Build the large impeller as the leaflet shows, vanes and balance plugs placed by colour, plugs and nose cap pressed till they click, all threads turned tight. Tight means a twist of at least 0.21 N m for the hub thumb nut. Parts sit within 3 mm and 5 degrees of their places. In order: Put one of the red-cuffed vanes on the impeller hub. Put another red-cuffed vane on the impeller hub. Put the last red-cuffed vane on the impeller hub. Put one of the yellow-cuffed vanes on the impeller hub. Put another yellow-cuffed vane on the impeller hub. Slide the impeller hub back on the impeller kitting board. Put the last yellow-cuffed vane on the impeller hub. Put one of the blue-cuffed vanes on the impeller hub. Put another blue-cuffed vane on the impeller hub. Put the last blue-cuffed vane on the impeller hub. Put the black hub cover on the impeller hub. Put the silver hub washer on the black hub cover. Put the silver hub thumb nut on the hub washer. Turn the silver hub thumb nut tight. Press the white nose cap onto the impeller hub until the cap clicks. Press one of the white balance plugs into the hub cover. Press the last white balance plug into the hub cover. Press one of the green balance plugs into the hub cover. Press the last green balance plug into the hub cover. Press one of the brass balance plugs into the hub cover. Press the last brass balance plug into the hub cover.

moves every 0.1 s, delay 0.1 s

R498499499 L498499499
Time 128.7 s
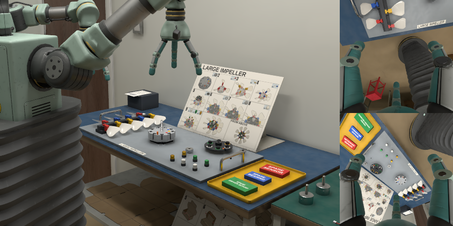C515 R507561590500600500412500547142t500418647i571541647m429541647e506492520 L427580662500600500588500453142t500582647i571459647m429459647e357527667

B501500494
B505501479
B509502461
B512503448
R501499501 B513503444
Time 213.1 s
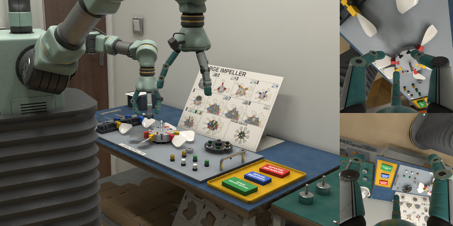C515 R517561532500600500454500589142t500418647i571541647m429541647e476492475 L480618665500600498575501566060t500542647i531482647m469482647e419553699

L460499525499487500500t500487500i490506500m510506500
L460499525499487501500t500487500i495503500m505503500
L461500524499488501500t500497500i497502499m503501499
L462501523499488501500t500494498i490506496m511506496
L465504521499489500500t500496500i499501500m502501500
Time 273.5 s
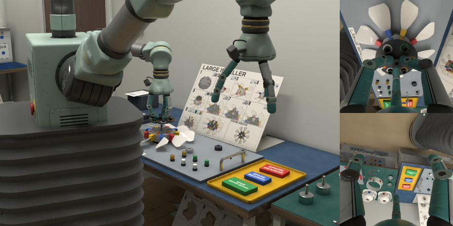C515 R550561492500600500464500593142t500418647i571541647m429541647e504492440 L495619655501600501535499594017t500517646i513492646m485491646e430552683

L499523499
L499521499t499484492i484512490m518512489
L499518500
L499514500
hold
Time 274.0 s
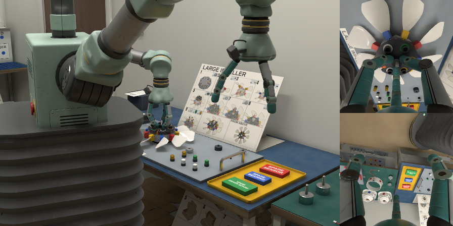C515 R550561493500600500464500593142t500418647i571541647m429541647e504492440 L495628655501600501535499594017t500517646i514493646m485491646e431556683

hold
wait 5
Lt500492496i491506495m509507495
Lt500501500i499500500m501500500
Lt500501500i501499500m499499500
Lt500502500i502499500m498498500
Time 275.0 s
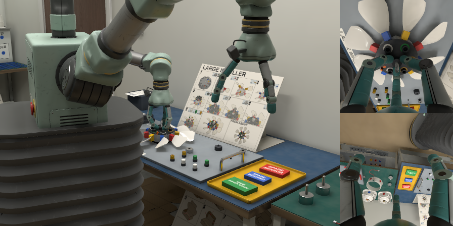C515 R550561493500600500464500593142t500418647i571541647m429541647e504492440 L495629655501600501535499594019t500518646i514492646m484491646e431557683

Lt500503500i503498500m497498500
Lt500505500i506497500m495497500
Lm497498500
Lt500503500i504498500m498499500
hold
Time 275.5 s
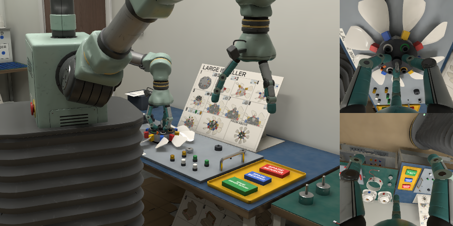C515 R550561492500600500464500593142t500418647i571541647m429541647e504492440 L495629655501600501535499594031t500524647i520489646m479488646e431557683

Li501499500
Lm499500500
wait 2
L499498499
L499493499
L499485499
L499476500
L499471500
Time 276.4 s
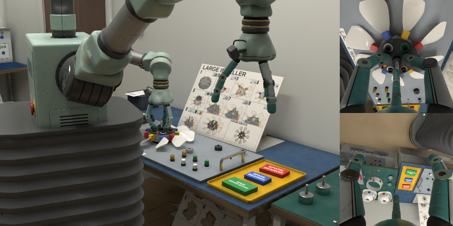C515 R550561493500600500464500593142t500418647i571541647m429541647e504492440 L495627655501600501535499594034t500525646i522488646m478488646e431556683

L499472500
L499477499
L499484499
hold
hold
